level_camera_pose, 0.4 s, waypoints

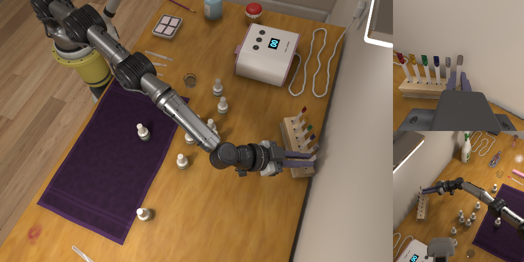R 241 682 240, 92 39 7, 8 0 -100, 10. Camera 775, -7 89 44, 100 7 0
R560670310592539507508500400010

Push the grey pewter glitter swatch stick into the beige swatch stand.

R560673310592539507508500400007
